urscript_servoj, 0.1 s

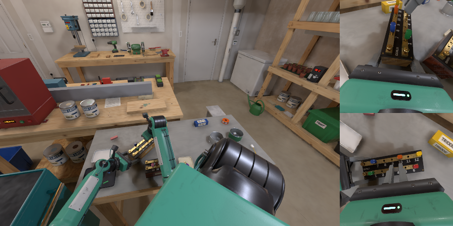R joints 14 0 33 113 7 -98 151, 541 -458 101, 49 -3 -87, -5 -100 1, 14. L joints 49 -15 -75 42 -78 37 -72, 561 -346 27, -4 -87 -50, -100 5 -1, 75. Torso joints 782. Camera 105 -74 727, 45 -66 -60, -82 -57 0
servoj([0.2360, 0.0013, 0.5737, 1.9648, 0.1257, -1.7170, 2.6436]) # right
rq_move(222) # right
servoj([0.8509, -0.2642, -1.3090, 0.7302, -1.3611, 0.6372, -1.2513]) # left
rq_move(81) # left
set_torso([0.782])

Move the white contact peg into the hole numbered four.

servoj([0.2252, -0.0054, 0.5777, 1.9556, 0.1268, -1.6959, 2.6373]) # right
rq_move(254) # right
servoj([0.8510, -0.2619, -1.3129, 0.7366, -1.3674, 0.6285, -1.2498]) # left
rq_move(128) # left
